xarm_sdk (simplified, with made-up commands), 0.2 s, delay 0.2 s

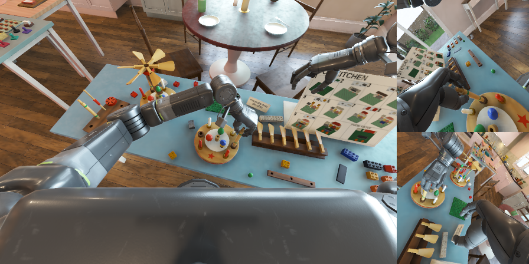R 433 -380 331, 0 0 -100, 42 91 0, 51, tips 15 14 124, 24 79 125, 6 80 125, -10 40 66, -21 39 60. L 328 -176 191, 0 -2 -100, 27 96 -2, 7, tips 14 -36 124, 24 -59 125, 5 -57 125, -11 -43 56, -22 -42 51. Base. Head 0 62. Camera 57 -3 705, 47 0 -89, 0 -100 0
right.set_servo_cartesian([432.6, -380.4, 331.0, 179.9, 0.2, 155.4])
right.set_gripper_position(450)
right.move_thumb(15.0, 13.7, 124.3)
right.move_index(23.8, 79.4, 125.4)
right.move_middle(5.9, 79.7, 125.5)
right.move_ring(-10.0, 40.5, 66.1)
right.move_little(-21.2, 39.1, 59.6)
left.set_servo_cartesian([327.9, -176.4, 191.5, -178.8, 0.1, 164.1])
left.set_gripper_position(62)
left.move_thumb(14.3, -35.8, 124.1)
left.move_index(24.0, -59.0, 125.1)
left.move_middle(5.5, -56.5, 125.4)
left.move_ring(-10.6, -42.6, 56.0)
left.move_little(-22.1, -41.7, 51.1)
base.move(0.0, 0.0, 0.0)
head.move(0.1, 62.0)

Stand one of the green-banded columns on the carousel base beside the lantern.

right.set_servo_cartesian([432.6, -380.1, 331.1, 179.9, 0.2, 155.4])
right.set_gripper_position(453)
right.move_thumb(15.3, 13.9, 124.4)
right.move_index(23.7, 78.9, 125.4)
right.move_ring(-10.0, 41.0, 65.5)
right.move_little(-20.9, 39.2, 59.7)
left.set_servo_cartesian([327.7, -175.2, 184.6, -178.8, 0.1, 164.0])
left.set_gripper_position(0)
left.move_thumb(15.7, -48.9, 120.0)
left.move_index(22.4, -50.9, 122.2)
left.move_middle(5.8, -51.0, 122.9)
left.move_ring(-10.8, -42.8, 55.6)
left.move_little(-21.4, -40.9, 51.8)
